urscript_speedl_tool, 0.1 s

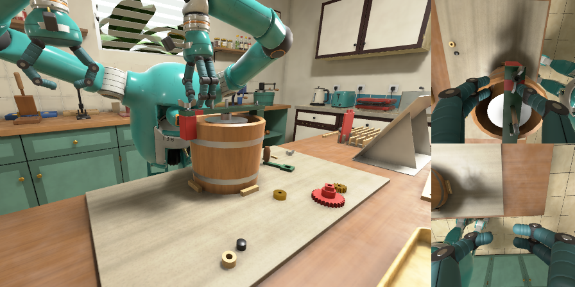R -326 8 454, -1 100 1, -81 0 -59, 29, tips 0 -24 129, 12 22 131, -12 23 131. L -44 32 506, -1 100 0, -56 0 83, 44, tips 0 31 146, 12 -30 147, -12 -30 147. Base. Camera 296, 0 28 96, 100 0 0

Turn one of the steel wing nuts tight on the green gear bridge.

speedl(in_tool([0.000, 0.000, 0.000, 0.00, 0.00, 0.00]), a=5) # right
rq_move(196) # right
set_thumb([0.000, 0.000, 0.000]) # right
set_index([0.000, 0.000, 0.000]) # right
set_middle([0.000, 0.000, 0.000]) # right
speedl(in_tool([0.041, -0.084, 0.004, 0.00, 0.00, 0.00]), a=5) # left
rq_move(166) # left
set_thumb([0.000, 0.000, 0.000]) # left
set_index([0.000, 0.000, 0.000]) # left
set_middle([0.000, 0.000, 0.000]) # left
set_base([0.000, 0.000, 0.00])
